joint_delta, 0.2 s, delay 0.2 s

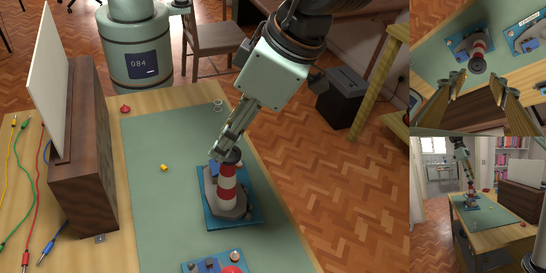R joints -12 47 74 -14 75 -34, 864 103 259, -22 -28 -93, 78 -62 0, 63. Torso joints 154. Camera 1282 -59 696, -69 20 -69, 27 96 0

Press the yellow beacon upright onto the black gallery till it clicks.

R558448637516356529472
